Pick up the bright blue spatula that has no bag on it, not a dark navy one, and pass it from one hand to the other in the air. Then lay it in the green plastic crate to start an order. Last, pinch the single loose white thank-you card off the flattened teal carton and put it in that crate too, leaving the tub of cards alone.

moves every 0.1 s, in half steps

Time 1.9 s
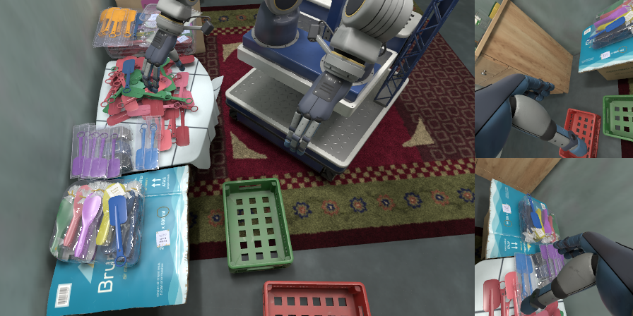C558 R456626390500600500435500424081t513490603i518589604m503590605r489590602e508522454 L533606332500600500565500576081t513510603i518411604m503411605r489410602e582518413

R502502500 L502502502
R502508500 L502508502
R500522500e503516504 L500520500e503518504
R502538498e505534503 L500536500e503536504
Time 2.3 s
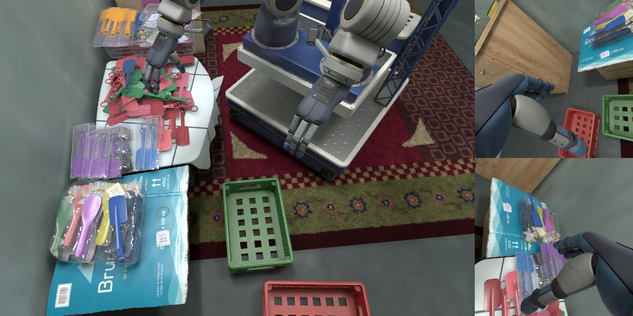C558 R456629391500600500435500424081t513490603i518589604m503590605r489590602e507524454 L533609332500600500565500576081t513510603i518411604m503411605r489410602e581520412

R502548498e504542501 L502548500e503544504
R502552500e502542498 L502552500e500542500
R502550500e502540500 L502550502e500540502
R500544500e502538502 L502544502e503540504
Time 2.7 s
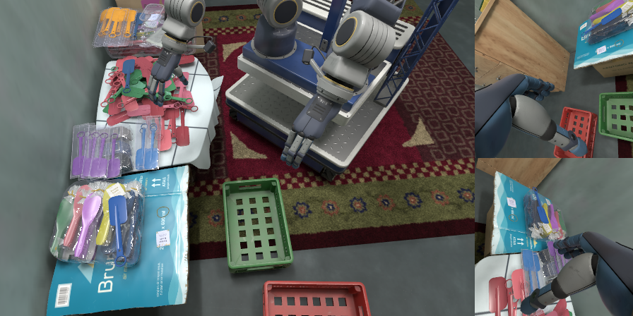C558 R456640390500600500435500424081t513490603i518589604m503590605r489590602e507534453 L533620333500600500565500576081t513510603i518411604m503411605r489410602e581529412

R500534500e506536509 L502534500e503538508
R500520500e510526512 L502518500e506530511
Re508510511
hold
